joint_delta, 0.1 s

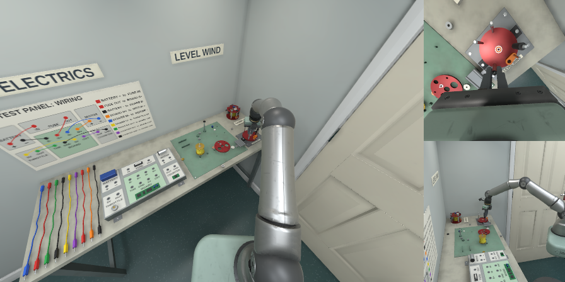R joints 6 55 -1 64 1 53 -4, 735 -78 83, 15 -1 -99, -6 -100 0, 10. Torso joints 530. Head 2 45. Camera 13 153 720, 70 3 -71, 4 -100 0

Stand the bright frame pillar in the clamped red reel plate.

R500505500503500491500490
